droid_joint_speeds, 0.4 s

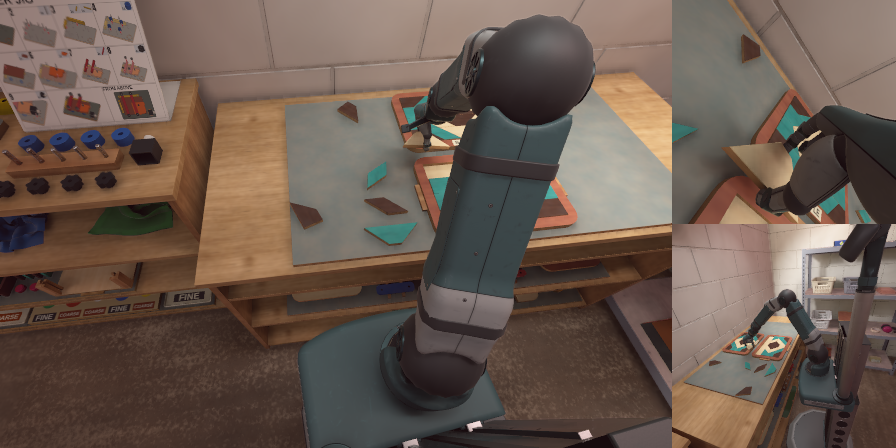R joints 23 27 107 9 -19, 600 -222 118, -4 -20 -98, 99 -13 -1, 33, tips 15 14 124, 15 80 125, 6 45 63. Torso joints 620. Base. Head -13 57. Camera 8 158 712, 53 -12 -84, -22 -98 0

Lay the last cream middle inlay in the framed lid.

[0.37, 0.09, -0.09, -0.04, -0.39, 0.81, 0.000, 0.000, 0.000, 0.000, 0.000, 0.000, 0.000, 0.000, 0.000, 0.000, 0.000, 0.000, 0.000, 0.00, 0.00]
